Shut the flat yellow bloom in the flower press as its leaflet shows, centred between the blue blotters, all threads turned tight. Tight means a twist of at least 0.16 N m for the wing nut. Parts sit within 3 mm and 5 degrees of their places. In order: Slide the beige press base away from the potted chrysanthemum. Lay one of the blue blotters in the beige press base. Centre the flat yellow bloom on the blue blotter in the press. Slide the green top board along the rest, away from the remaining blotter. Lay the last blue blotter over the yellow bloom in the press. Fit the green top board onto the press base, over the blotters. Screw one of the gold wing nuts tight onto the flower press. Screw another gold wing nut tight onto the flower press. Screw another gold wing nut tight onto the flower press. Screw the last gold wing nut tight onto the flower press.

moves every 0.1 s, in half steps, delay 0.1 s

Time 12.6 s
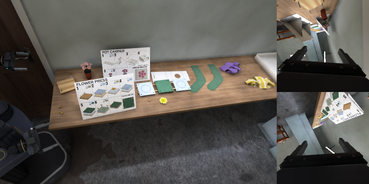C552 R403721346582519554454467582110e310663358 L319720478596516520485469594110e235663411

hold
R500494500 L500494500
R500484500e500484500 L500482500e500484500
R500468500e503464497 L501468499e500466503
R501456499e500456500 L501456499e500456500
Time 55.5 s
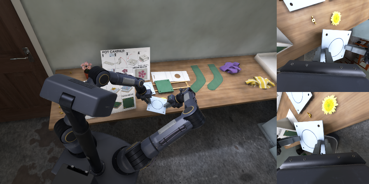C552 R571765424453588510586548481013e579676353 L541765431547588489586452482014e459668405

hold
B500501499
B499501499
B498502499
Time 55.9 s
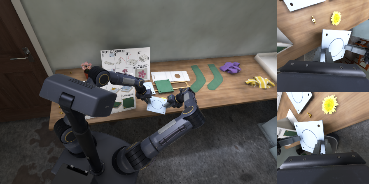C552 R571765425453588510586548481013e579676353 L541765431547588489586452482014e458668405

B498503499
B498504498
B498505497
B497506497
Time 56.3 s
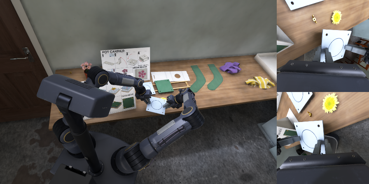C552 R570765424453588510585548481013e578675352 L540765431547588489586452481014e457668405

B496506497
B496506497
B496507496
B496508496
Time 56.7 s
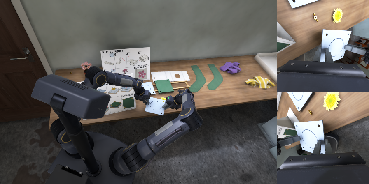C552 R568765422453588511585548480013e575675350 L538765429547588489585452481014e455668404

B496509496
B496509496
B495509495
B495509495
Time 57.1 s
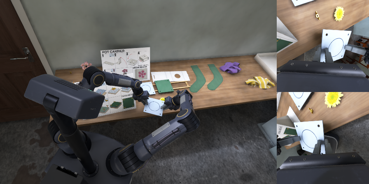C552 R565765420453588511585548479013e571675348 L535765428547588488585452479014e452668404

B495509495
B495509495
B495509495
B495509495
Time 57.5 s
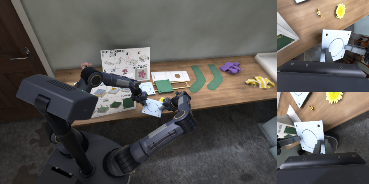C552 R562765417453588512585548477013e567676346 L532765426547588487585452478014e449668403

B495509496
B495509496
B495509495
B496508496
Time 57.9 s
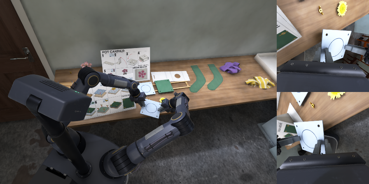C552 R559765415453588513584548476013e563676343 L529765424546588487585452477014e446668402

B496508496
B496507496
B496506497
B497506497
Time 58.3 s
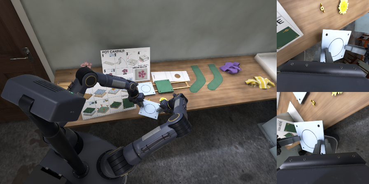C552 R556765413454588513584548475013e559676341 L527765422546588486584452476014e443668402

B498505497
B498505498
B498504498
B498503498
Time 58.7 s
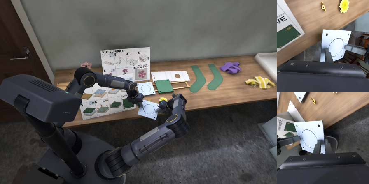C552 R555765412454588513584548475013e557676340 L525765422546588486584452475014e441668402

hold
hold
hold
B500501500
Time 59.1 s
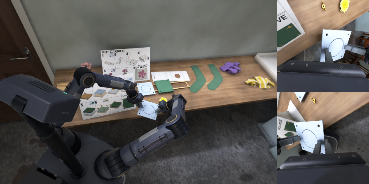C552 R554765412454588514584548474013e556676340 L525765421546588486584452475014e440668401

B499502499
B498503498
B498503498
B498504498
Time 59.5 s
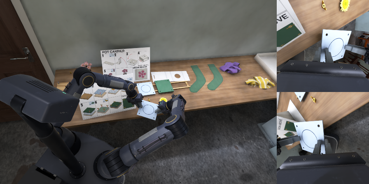C552 R554765411454588514584548474013e555675339 L524765421546588486584452475014e440668401

B498505498
B497505497
B496506497
B496507497
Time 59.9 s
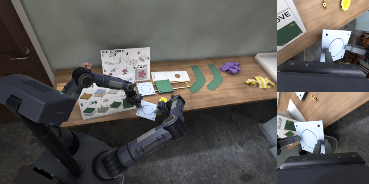C552 R552765410454588514583548473013e553675338 L523765420546588485584452474014e438668401

B496508496
B496508496
B496508496
B496508496
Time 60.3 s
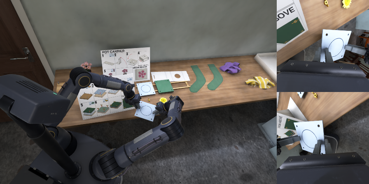C552 R549765409454588515583548472013e550675337 L520765419546588485583452473014e435668401

B495509495
B495509495
B495510495
B495509495
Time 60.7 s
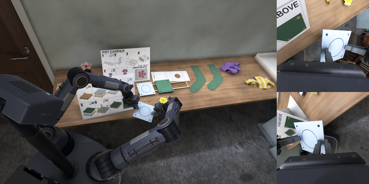C552 R546765406454588515583548471013e546676335 L517765417546588484583452472014e432668400

B495509495
B495509495
B495509495
B495509496
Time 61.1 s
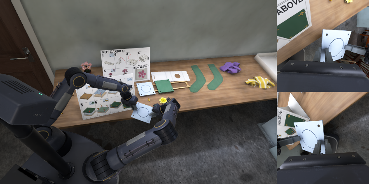C552 R543765404454588516582548470013e542676333 L514765415545588483583452471014e429668400

B495509496
B496508496
B496507496
B496507497
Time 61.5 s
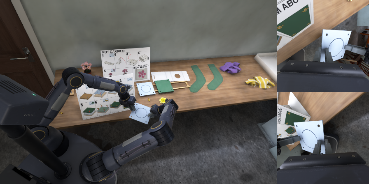C552 R540765403455588517582548469013e537676331 L511765414545588483582452470014e426668400

B497507497
B497506497
B497505497
B498504498
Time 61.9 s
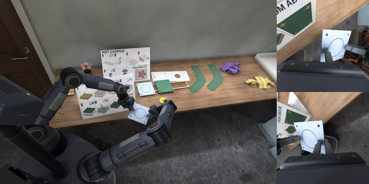C552 R537765402455588517582548468013e534676330 L509765413545588482582452469014e423668400

B498503498
B499502499
B499502499
hold
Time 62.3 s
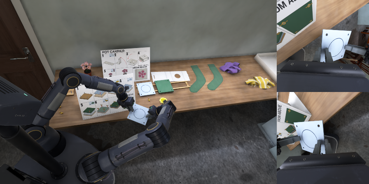C552 R536765401455588517581548468013e533676329 L508765412545588482582452469014e422668399

hold
B499501499
B499502499
B498503498
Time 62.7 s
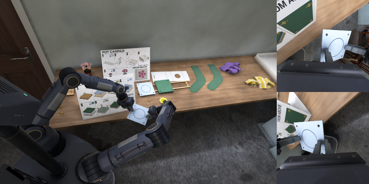C552 R536765400455588517581548468013e532676328 L508766412545588482582452468014e422668399

B498504498
B497506497
B496507497
B496507496
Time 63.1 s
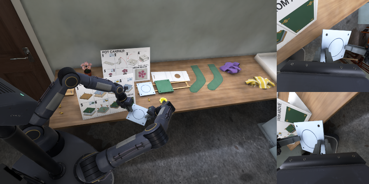C552 R534765399455588518581548467013e530675328 L506765411545588482581452468014e420668399

B496508496
B496508496
B495509496
B495509495
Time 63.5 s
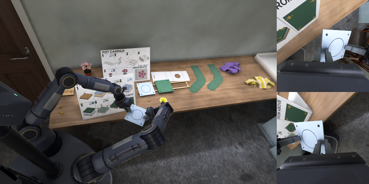C552 R531765398455588518581548466013e527676326 L503765410544588481581452467014e417668399

B495509495
B495509495
B495509496
B496509496
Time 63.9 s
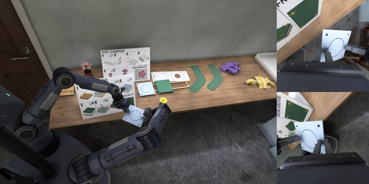C552 R528765396456588519580548465013e522675324 L500765409544588480581452465014e414668399

B496508496
B496507496
B496507496
B497506497
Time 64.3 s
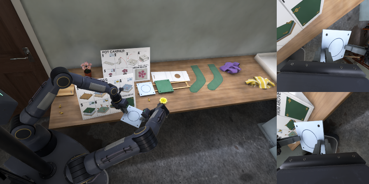C552 R525765395456588519580548464013e518676323 L497765408544588480580452465014e411668399

B497505497
B498504498
B498503498
hold
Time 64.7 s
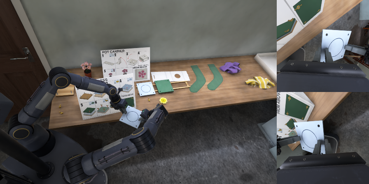C552 R523765394456588520579548463013e516676322 L496765407544588480580452464014e409668399

hold
B500501500
B499502498
B498502496
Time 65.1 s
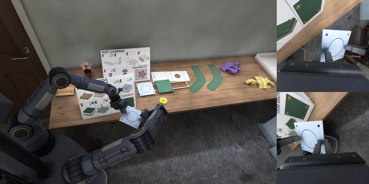C552 R523765393456588520579548463013e515676322 L495765407544588480580452464014e409668399

B498503495
B498504494
B497505492
B496505491
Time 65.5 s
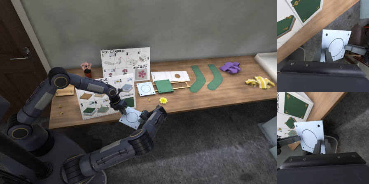C552 R523765391456588521579548462013e514675320 L495765405543588479579452462014e408668399

B495506490
B495506489
B495507489
B495508488
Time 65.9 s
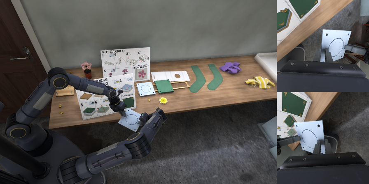C552 R522765386457588522578548459013e511675316 L495765401543588477578452460014e408668398

B495508487
B494508486
B494508486
B494509486
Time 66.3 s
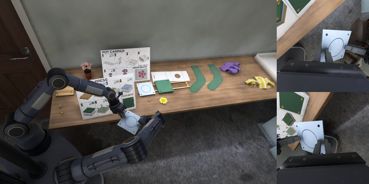C552 R520765381458588524576548456013e506675311 L494765397542588476576452457014e407668397

B494509486
B493509486
B494508486
B494508486
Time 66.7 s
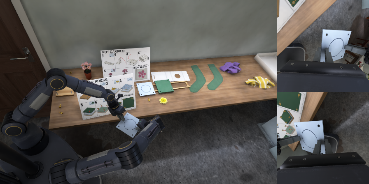C552 R518765375459588525574548453013e501676306 L492765392541588474574452454014e406668396

B494508487
B495507488
B495507488
B495507489
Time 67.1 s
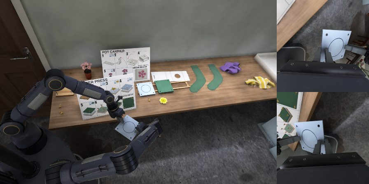C552 R516765370460588527572548450013e497676301 L491765388540588472572452451014e405668395

B496506490
B497505491
B497504493
B497504494
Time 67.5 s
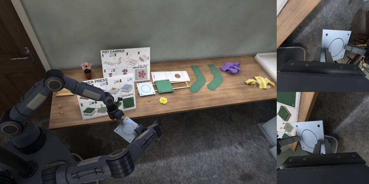C552 R515765366461588528570548448013e493676298 L491765385539588471571452449014e404668394

B498503495
B498502497
B499501498
hold
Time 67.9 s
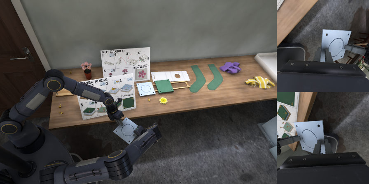C552 R514765364461588529570548447013e491676296 L490765383538588471570452448014e404668394

B500501499
B499501498
B498502496
B497503494
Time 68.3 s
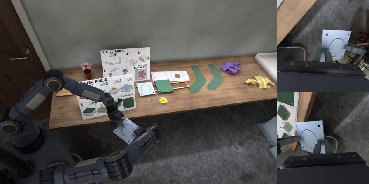C552 R514765364461588529569548447013e491676296 L490765383538588470570452447014e404668394

B497505493
B496505492
B496506490
B495507489
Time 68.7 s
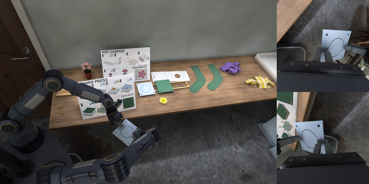C552 R513765361462588530568548445013e488675293 L489765380537588470569452446014e403668393

B495507488
B495507488
B494508487
B494508486
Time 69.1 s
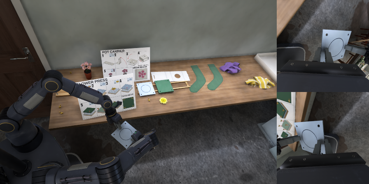C552 R510765356463588531566548443013e484675290 L487765376536588468567452443014e402668393

B494508486
B494509486
B494509486
B494508486
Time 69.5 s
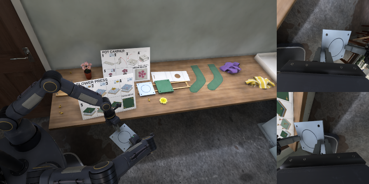C552 R508765350465588533564548440013e478676286 L485765372535588467564452440014e401668392

B494508486
B494508487
B495508488
B495507489
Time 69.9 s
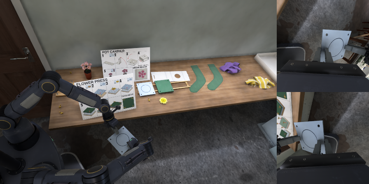C552 R504765345466588534561548437013e472676282 L483765368534588465562452438014e400668391

B496506490
B496505491
B497504492
B497504494
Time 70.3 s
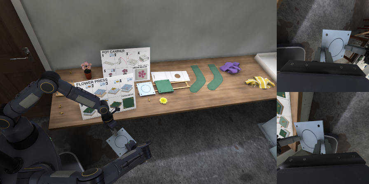C552 R502765342467588535559548435013e468676279 L482765365532588464560452436014e399668391

B498503495
B498502497
B499501498
hold
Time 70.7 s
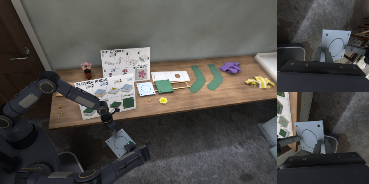C552 R501765340467588536558548435013e466676278 L481765364532588464559452435014e398668391

B500501498
B499502497
B498503496
B497504495
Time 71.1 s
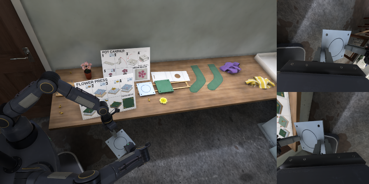C552 R501765339468588536558548434013e465676277 L481766363532588464558452435014e398668390

B497504493
B496505491
B496506490
B495507489
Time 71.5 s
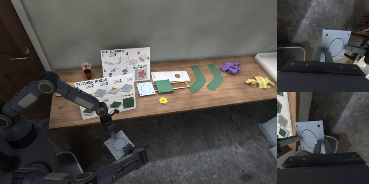C552 R499765337469588537556548433013e462675276 L479765361531588463557452433014e398668390

B495507488
B494508487
B494508486
B494508486
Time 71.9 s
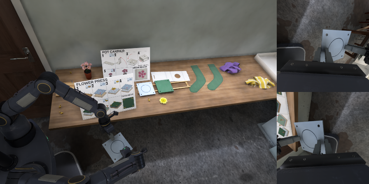C552 R495765332470588538554548431013e456675273 L477765357529588462554452431014e396668390

B494508486
B494509486
B494509486
B494508486
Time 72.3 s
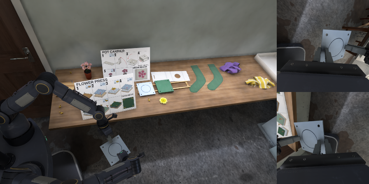C552 R492765328472588539551548429013e450676270 L474765353528588461551452429014e395668389

B494508487
B495508487
B495507488
B495507489
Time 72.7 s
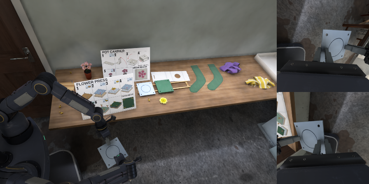C552 R488765323473588540548548427013e444676267 L471765349526588459548452427014e394668389

B495506490
B496505491
B497505492
B498504494
